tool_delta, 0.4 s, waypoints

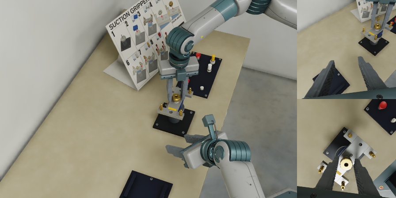R 107 1066 968, 0 100 0, 98 0 19, 38. L 97 969 689, -41 68 61, 83 0 56, 58. Base. Camera 2062, 0 75 67, 100 -1 0

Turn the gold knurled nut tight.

R500499501500501387500 L500501500 B500500500
